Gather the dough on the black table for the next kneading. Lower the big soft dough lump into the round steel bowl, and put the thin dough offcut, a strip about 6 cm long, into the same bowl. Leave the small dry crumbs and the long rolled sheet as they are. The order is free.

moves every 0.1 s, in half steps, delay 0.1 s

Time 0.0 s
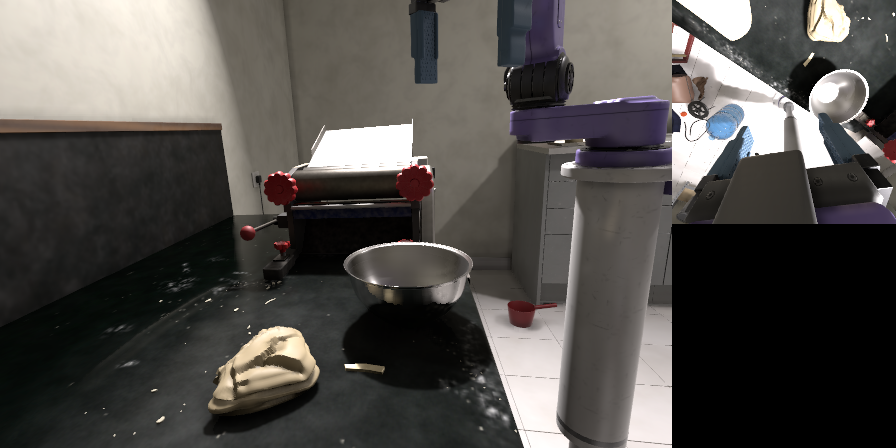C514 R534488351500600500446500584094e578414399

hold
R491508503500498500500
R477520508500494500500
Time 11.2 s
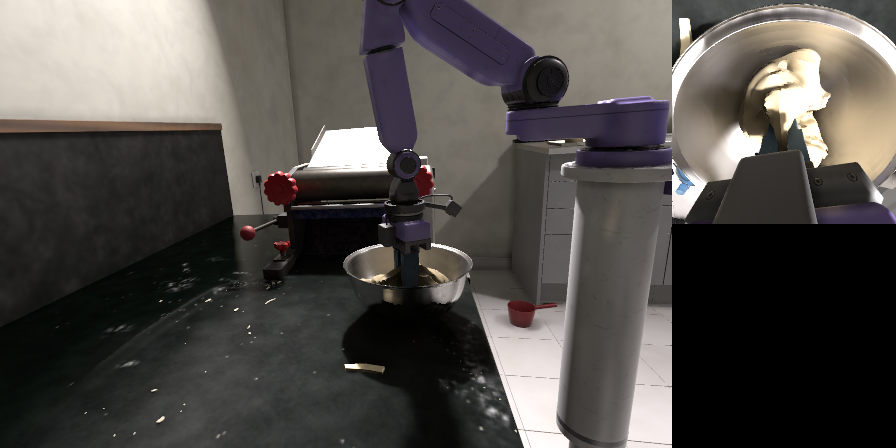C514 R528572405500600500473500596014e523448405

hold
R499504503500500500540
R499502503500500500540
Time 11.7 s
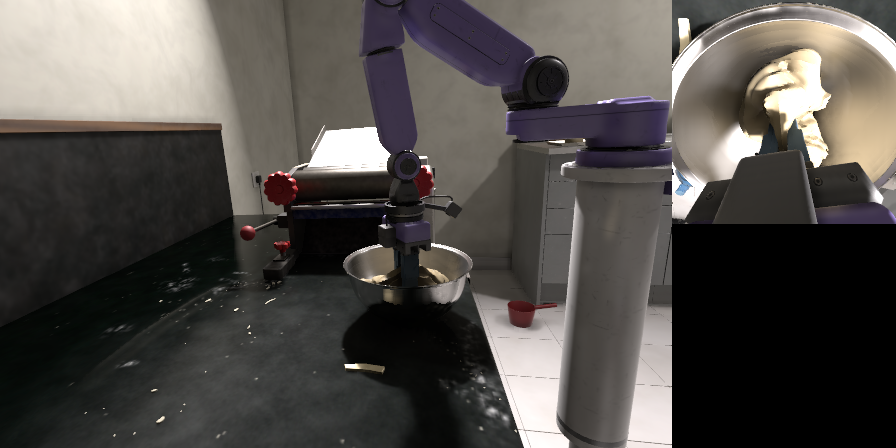C514 R528572406500600500473500596014e523448405

R500498500502500499536
R500498500
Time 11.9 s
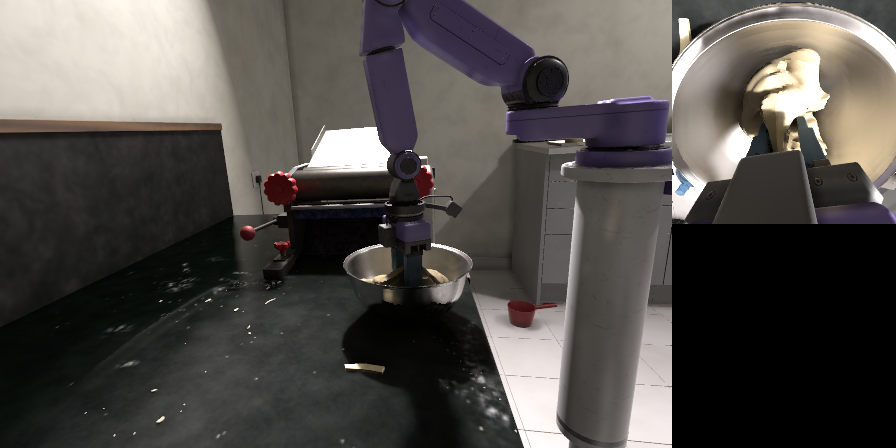C514 R528572406500600500473500596054e523448405

R501498502
hold
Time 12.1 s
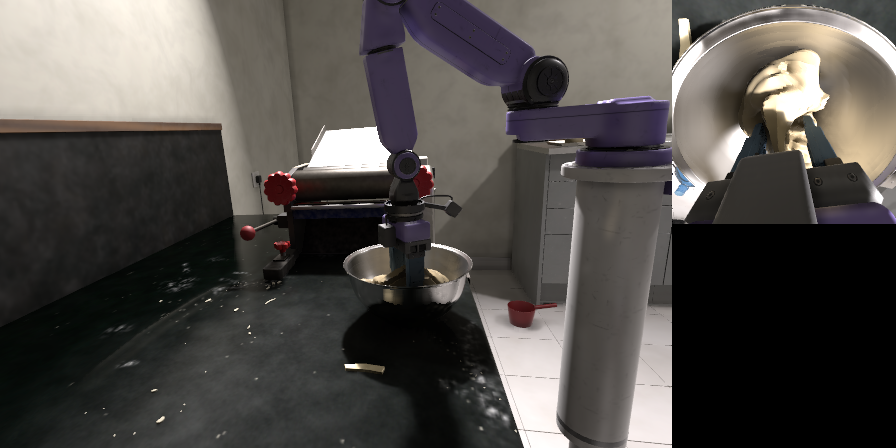C514 R528572406500600500473499596054e524447405

hold
hold
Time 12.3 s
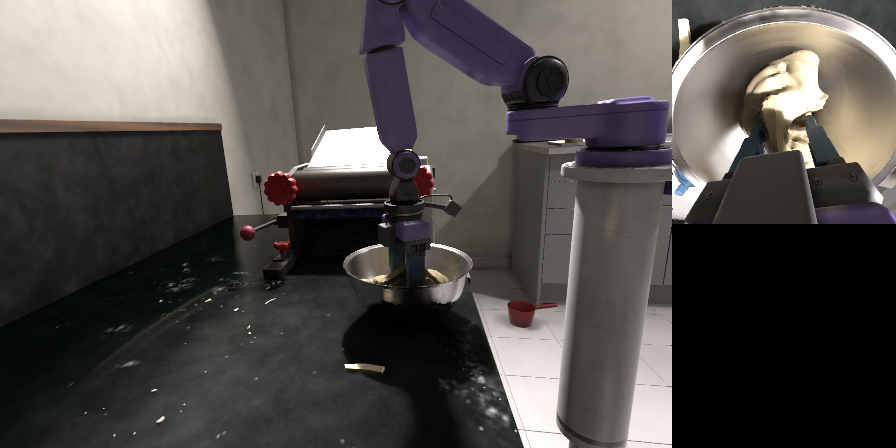C514 R528572406500600501473500596058e524447405

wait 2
R500480500
R500458500
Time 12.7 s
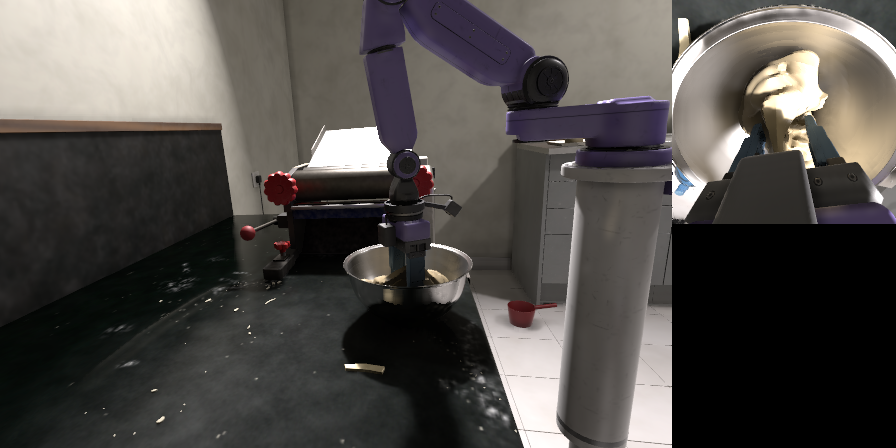C514 R528569406500600501473499596058e525446405

R500432500499504498500
R499414496501508496494
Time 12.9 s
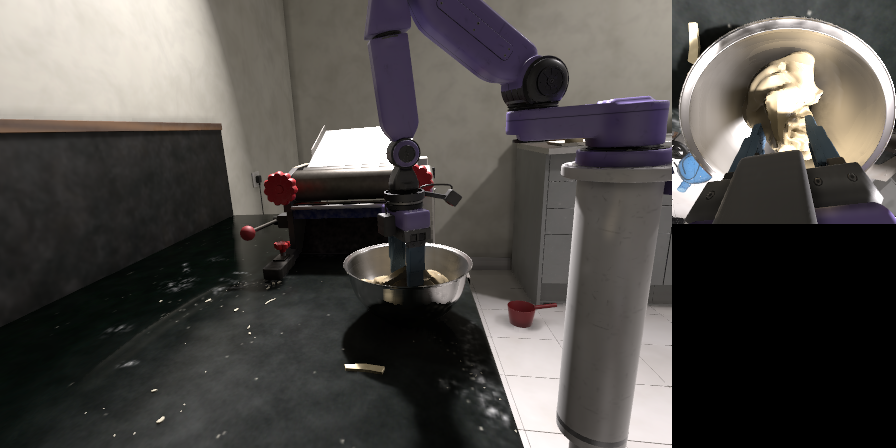C514 R528563406501600500474500597058e530438406

R486416479501514491500
R470430462502520487492
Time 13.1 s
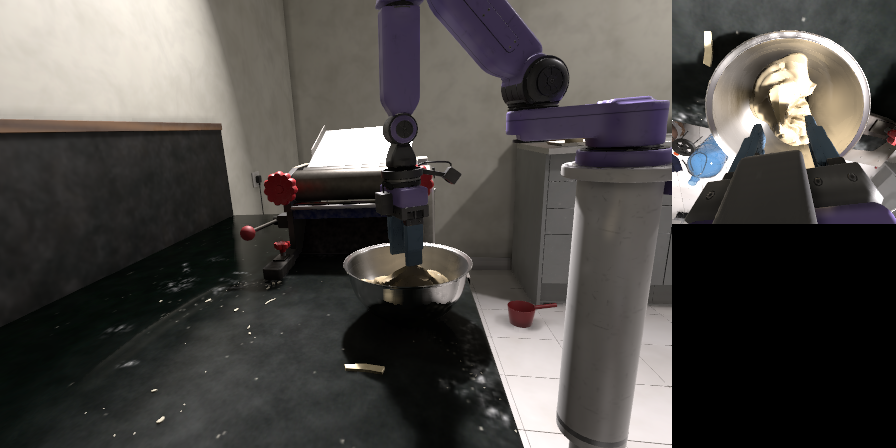C514 R527553404504600501479500598058e538430405

R450458442502520487500
R437484425500520489497
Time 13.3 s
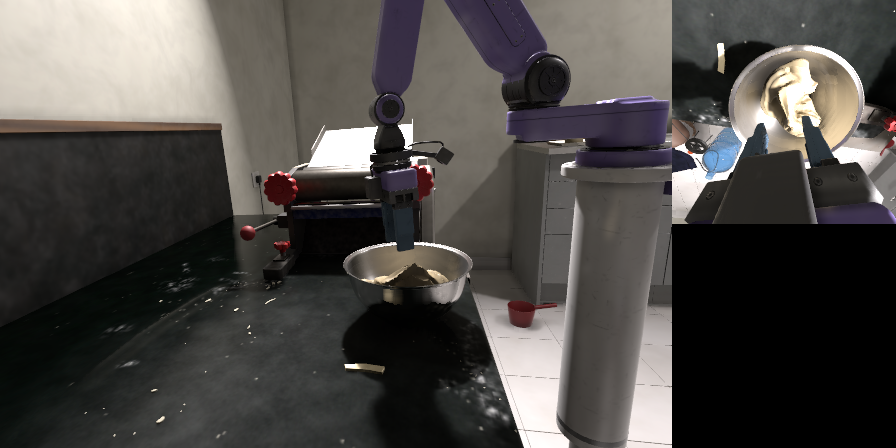C514 R521548398509600501487501599050e540428401

R433496420500518489500
R431500420500518489496
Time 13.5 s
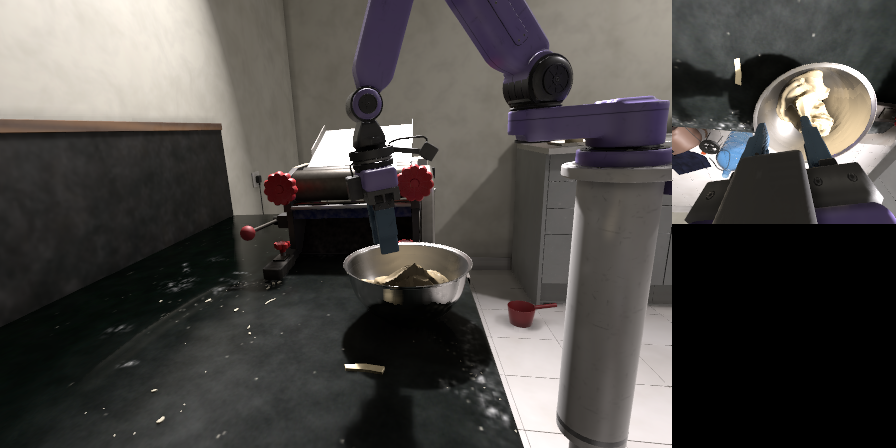C514 R512547387514599500496501600042e537431396

R431504420500518489500
R437512423500518489496
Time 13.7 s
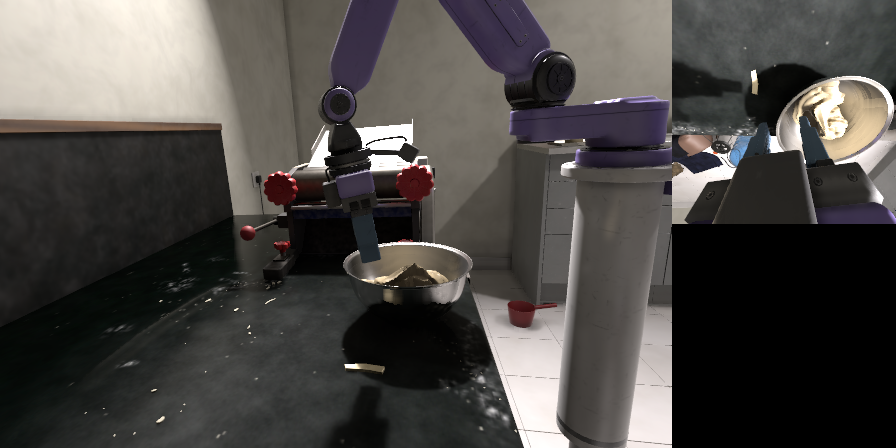C514 R506547380518598499501500600042e532435390

R453542438502520489500
R471574455502522489497
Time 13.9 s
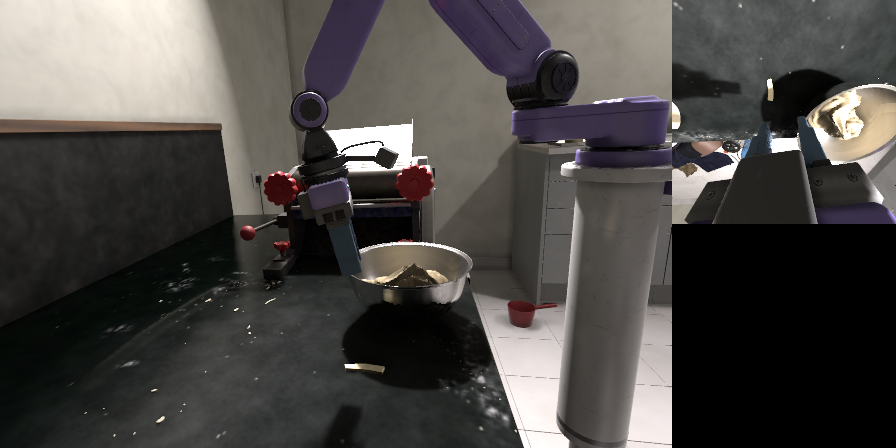C514 R500552373522597499509499600038e527442385

R489592476500522489500
R506598492500518489500
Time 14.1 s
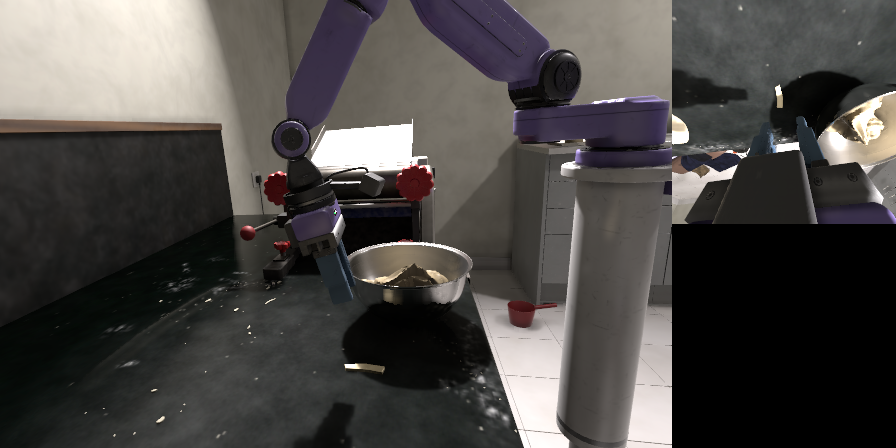C514 R499562370527596497517498598035e521452382

R511590500500514494500
R512576498501510496500
